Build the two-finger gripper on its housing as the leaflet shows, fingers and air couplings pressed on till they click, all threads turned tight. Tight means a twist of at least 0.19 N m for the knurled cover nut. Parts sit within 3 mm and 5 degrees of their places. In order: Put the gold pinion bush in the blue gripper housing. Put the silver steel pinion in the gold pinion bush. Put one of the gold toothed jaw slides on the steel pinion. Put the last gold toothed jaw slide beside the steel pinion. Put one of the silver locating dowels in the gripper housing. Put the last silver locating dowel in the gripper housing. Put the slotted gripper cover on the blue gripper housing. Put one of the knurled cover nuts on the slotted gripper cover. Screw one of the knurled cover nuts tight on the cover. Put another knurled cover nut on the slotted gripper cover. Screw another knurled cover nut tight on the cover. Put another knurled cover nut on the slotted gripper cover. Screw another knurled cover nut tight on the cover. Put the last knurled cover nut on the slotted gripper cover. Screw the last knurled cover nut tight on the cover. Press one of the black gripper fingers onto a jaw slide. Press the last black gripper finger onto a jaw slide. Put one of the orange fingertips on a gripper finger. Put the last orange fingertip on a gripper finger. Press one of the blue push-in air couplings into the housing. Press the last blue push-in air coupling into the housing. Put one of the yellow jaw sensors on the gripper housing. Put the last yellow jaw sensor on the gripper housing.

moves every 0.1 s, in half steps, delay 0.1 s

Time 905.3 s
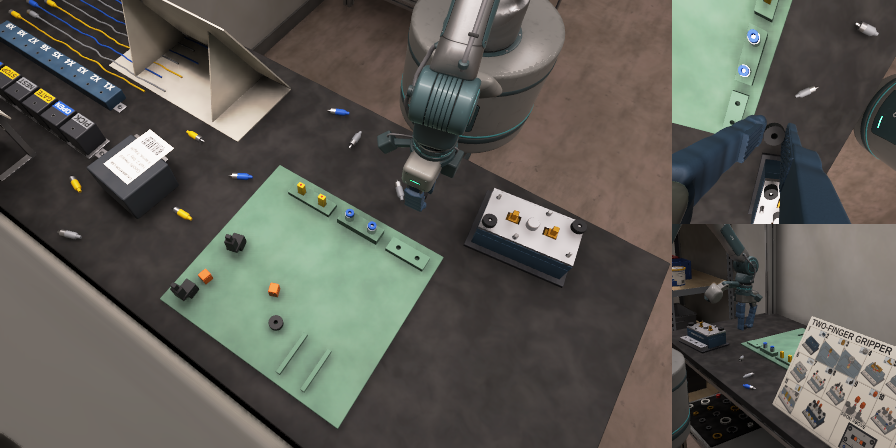C560 R540676369504599511548488587023e560545425

R625486452501484497500
R625486453500484496500
R623486451498482496500
R626486452499482498500
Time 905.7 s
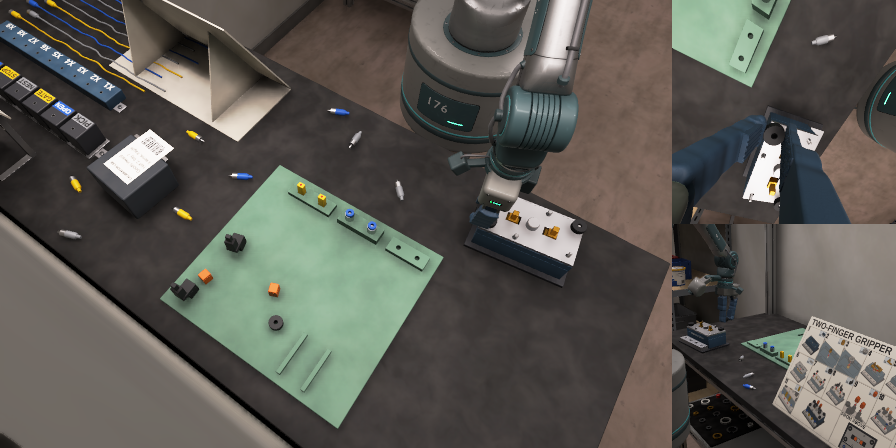C560 R565673359504599512538487592023e571545421

R625488451499484498500
R623492452501484497500
R612504456499484498500
R596520464499486498500
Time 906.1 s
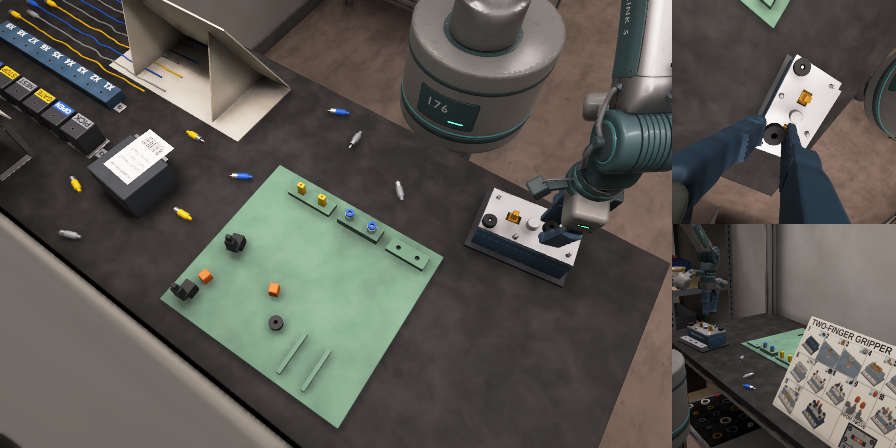C560 R590671348502599513526487596023e583548416

R560536479499492496500
R524544491499496496500
R502532499
R499512502
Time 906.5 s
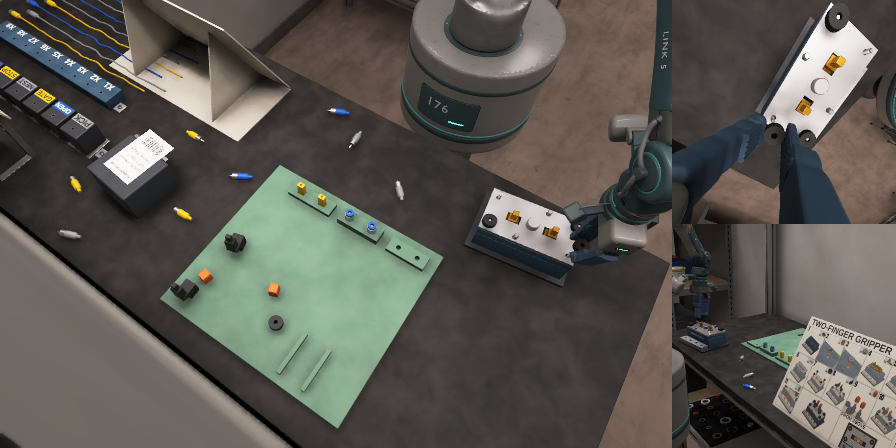C560 R600679344502599513521487597023e589554409

hold
hold
hold
hold
R497498503
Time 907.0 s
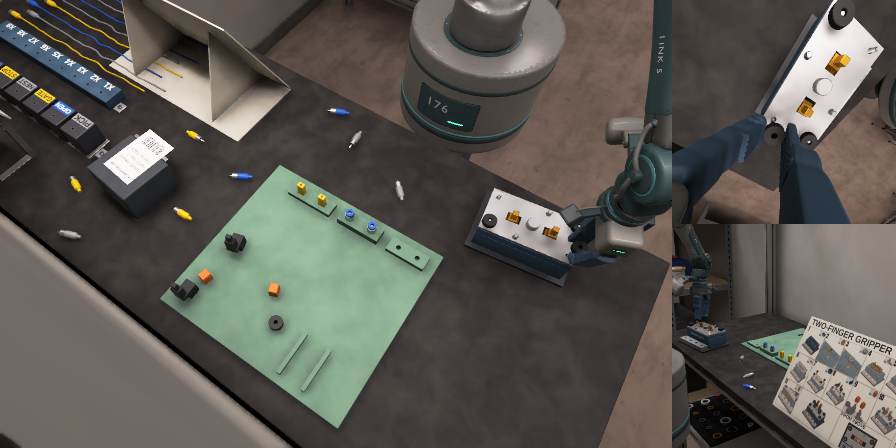C560 R600679344503599513521487597023e590555408

hold
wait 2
R499498502
R496498501
R494500500499500498500
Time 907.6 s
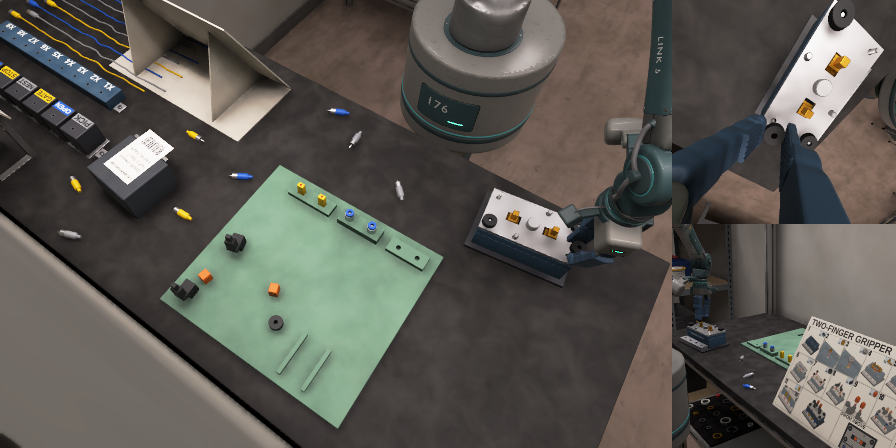C560 R600680344503599513521487597023e589555408

R494500500501500496500
R494502502
R497504503
R499508504
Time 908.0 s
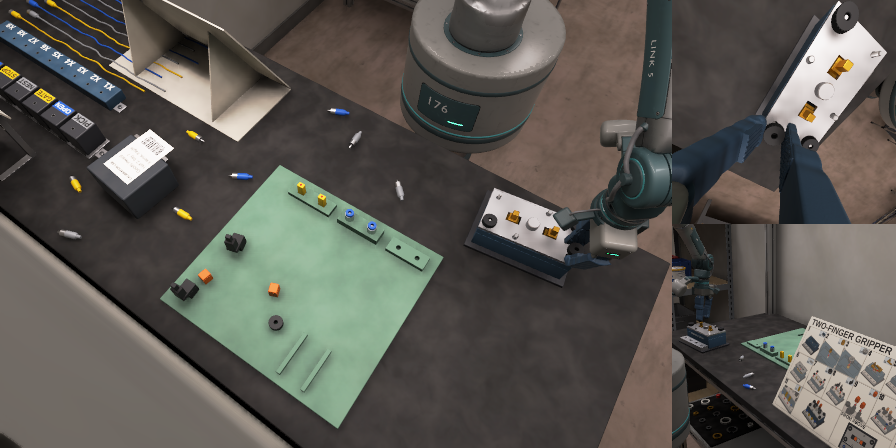C560 R599680343505599513521486597023e588555408

R499508502
R499508502
R499508502
R499508502
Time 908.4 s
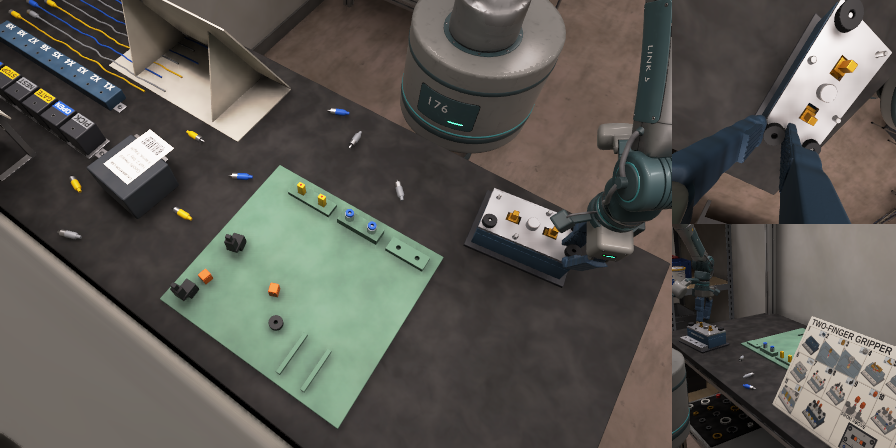C560 R599682344505599513521486597023e588556407

hold
hold
R504500499499546498500
R510500497499592498500
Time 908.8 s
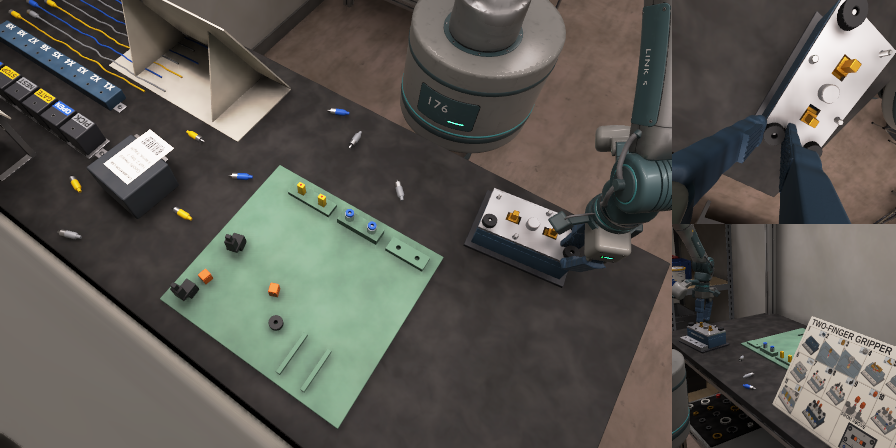C560 R599683344505599513521486597023e588556406

R510500494500616500500
R509500492502616499500
R507500490500616497500
R503500488499618497500
